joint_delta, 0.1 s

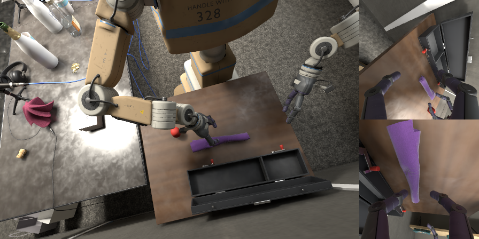R joints 60 43 -76 110 -58 -20 -26, 388 -142 62, 21 45 -87, -96 25 -11, 46, tips 0 -32 146, 0 31 146. L joints 84 43 -115 121 -19 -37 -78, 426 126 105, 52 -46 -72, 56 -45 69, 80, tips 0 48 146, 0 -48 147. Torso joints 515. Base. Camera 545 -245 797, -34 -2 -94, 33 94 -14

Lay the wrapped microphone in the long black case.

R497507501509503498500500t500500500i500500500 L501497500507497491504501t500500500i500501501 B512512515
